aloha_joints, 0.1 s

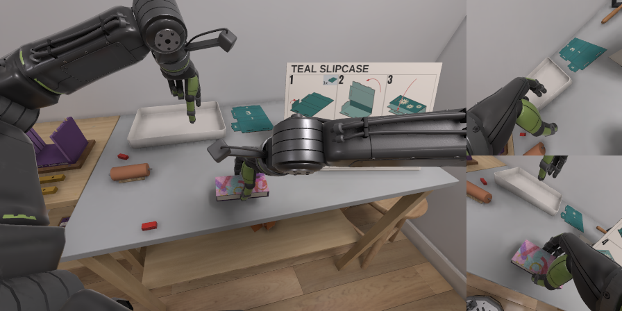R joints 115 12 -101 114 74 -57 86, 378 113 863, -9 15 -99, 87 50 0, 51, tips 18 13 125, 20 80 125, 4 79 125, -13 78 122, -27 78 109. L joints 117 56 -88 109 76 -100 72, 480 286 977, -2 0 -100, -90 -43 1, 71, tips 15 -4 124, 24 -90 125, 6 -90 125, -10 -40 66, -22 -39 60. Torso joints 231. Base. Head 21 41. Camera 101 32 1208, 70 26 -66, 35 -94 0
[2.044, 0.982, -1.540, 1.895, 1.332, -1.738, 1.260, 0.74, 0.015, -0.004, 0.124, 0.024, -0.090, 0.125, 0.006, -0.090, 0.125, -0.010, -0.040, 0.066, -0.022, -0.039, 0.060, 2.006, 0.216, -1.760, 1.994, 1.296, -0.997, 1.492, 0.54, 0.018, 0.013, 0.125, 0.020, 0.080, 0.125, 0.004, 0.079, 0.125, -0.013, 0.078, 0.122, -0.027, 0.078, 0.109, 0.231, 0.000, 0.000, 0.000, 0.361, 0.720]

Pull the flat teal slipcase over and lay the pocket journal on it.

[1.993, 0.868, -1.601, 1.731, 1.261, -1.660, 1.271, 0.75, 0.015, -0.004, 0.124, 0.024, -0.091, 0.125, 0.006, -0.090, 0.125, -0.010, -0.040, 0.066, -0.021, -0.039, 0.060, 2.065, 0.265, -1.737, 1.947, 1.394, -1.048, 1.461, 0.38, 0.018, 0.059, 0.109, 0.020, 0.052, 0.119, 0.005, 0.066, 0.122, -0.012, 0.071, 0.121, -0.027, 0.076, 0.109, 0.231, 0.000, 0.000, 0.000, 0.358, 0.720]
